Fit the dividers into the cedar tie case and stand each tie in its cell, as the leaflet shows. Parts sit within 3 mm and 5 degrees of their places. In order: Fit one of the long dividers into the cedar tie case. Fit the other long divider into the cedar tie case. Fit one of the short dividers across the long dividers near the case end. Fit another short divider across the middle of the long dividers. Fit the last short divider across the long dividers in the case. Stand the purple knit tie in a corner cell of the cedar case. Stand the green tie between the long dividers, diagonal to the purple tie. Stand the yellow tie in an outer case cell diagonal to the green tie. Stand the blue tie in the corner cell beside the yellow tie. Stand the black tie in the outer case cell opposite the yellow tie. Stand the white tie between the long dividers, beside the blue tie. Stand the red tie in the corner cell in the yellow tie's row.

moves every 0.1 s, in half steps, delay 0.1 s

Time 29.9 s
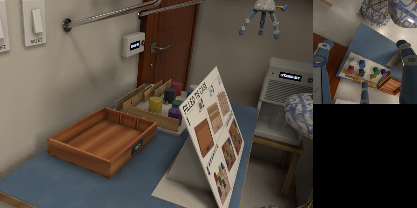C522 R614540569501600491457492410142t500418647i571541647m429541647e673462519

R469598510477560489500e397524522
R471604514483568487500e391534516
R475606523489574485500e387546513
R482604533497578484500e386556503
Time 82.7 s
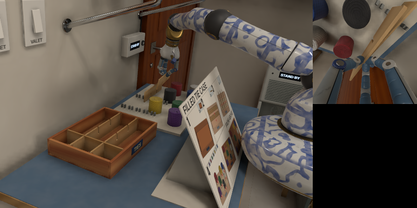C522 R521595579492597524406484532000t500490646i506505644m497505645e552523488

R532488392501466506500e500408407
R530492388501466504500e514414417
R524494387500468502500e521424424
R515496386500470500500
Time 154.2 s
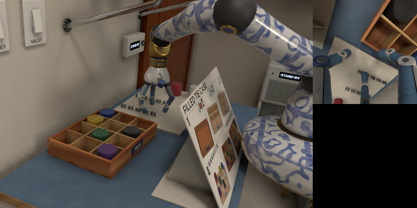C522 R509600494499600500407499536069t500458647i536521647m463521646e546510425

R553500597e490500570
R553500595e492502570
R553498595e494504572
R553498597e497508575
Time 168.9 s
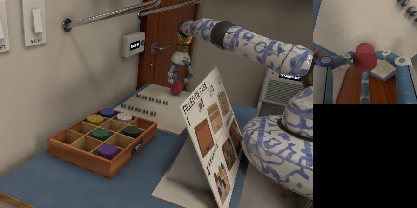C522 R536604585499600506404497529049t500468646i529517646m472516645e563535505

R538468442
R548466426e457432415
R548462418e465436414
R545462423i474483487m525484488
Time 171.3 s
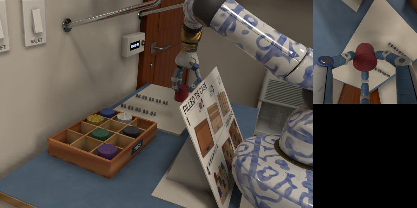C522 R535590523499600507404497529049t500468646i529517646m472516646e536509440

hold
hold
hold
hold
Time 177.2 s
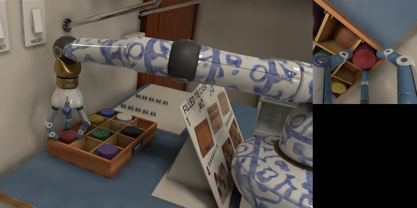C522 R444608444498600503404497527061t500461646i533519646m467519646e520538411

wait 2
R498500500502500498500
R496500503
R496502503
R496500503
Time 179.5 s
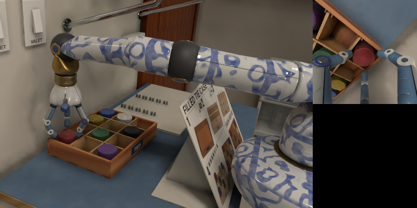C522 R443605444499600504404498527063t500461646i534519646m465519647e520538414

R519450495t500491500i508504500m493504499e500464462
R535434491502500498500t500486500i512507500m488507499e507444438
R547426487t500484500i514508500m486508500e514432431
R553428486e521432434
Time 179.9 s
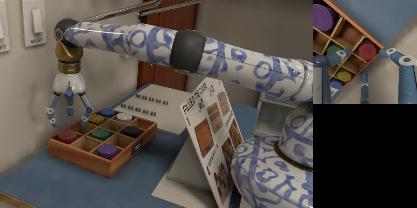C522 R447594444499600504404498527077t500453646i540523646m460523646e521530406

R545438487e521446452
R537450490500500498500e517460467
R522472497
hold
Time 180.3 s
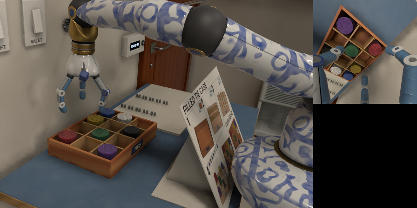C522 R456581441498600504404498527099t500442646i549529646m450528646e525517394

hold
hold
hold
hold
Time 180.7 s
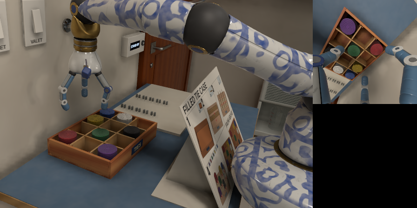C522 R457579441499600504404498527099t500442646i550529646m450529646e526516394

hold
hold
hold
hold
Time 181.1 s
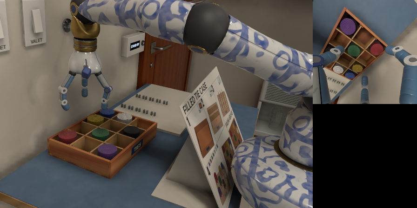C522 R457580441499600504404498527099t500442646i550529646m450529646e526516394

hold
hold
hold
hold
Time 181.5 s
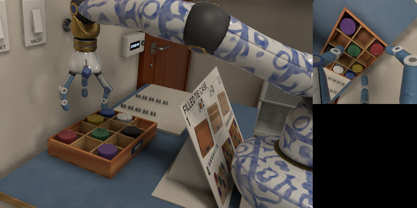C522 R457580441499600504404498527099t500442646i550529646m450529646e526516394

done
